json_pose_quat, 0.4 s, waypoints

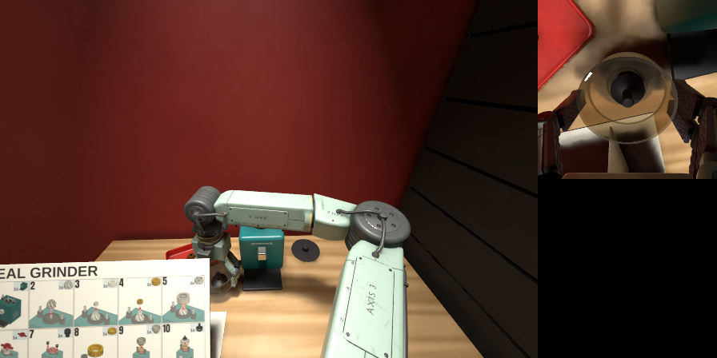R 541 290 65, 0 0 -100, 11 -99 0, 97. Base. Camera 242 30 576, 83 29 -47, 33 -94 0
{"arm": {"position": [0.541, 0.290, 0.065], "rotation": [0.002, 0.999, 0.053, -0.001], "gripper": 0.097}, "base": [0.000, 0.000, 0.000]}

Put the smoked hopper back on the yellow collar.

{"arm": {"position": [0.556, 0.283, 0.213], "rotation": [-0.001, 1.000, 0.006, 0.001], "gripper": 0.092}}
